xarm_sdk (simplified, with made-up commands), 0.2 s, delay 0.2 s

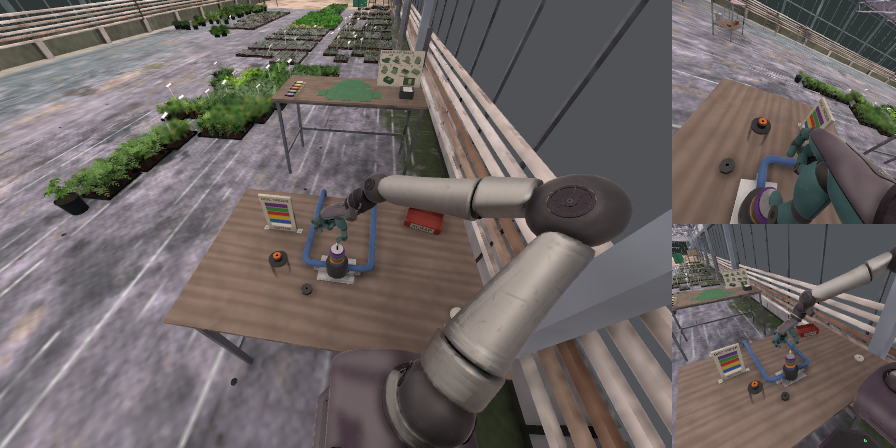R 460 218 214, -21 10 -97, 37 93 1, 33, tips 16 13 114, 16 78 108, 6 44 74, -10 40 66, -21 39 59. Base. Camera 20 160 778, 66 5 -75, 8 -100 0
arm.set_servo_cartesian([460.3, 218.4, 213.6, 179.3, -13.4, 158.2])
arm.set_gripper_position(289)
arm.move_thumb(15.6, 13.2, 114.1)
arm.move_index(15.8, 77.8, 108.2)
arm.move_middle(6.4, 43.9, 74.1)
arm.move_ring(-9.7, 40.3, 66.2)
arm.move_little(-20.9, 39.3, 59.4)
base.move(0.0, 0.0, 0.0)

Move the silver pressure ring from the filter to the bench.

arm.set_servo_cartesian([462.6, 192.9, 162.2, 180.1, -15.9, 155.5])
arm.set_gripper_position(280)
arm.move_thumb(15.4, 15.1, 107.8)
arm.move_index(16.0, 79.2, 108.2)
arm.move_middle(6.4, 44.0, 74.6)
arm.move_ring(-9.8, 40.4, 66.7)
arm.move_little(-20.9, 39.1, 59.2)
base.move(-0.1, 0.1, 0.0)
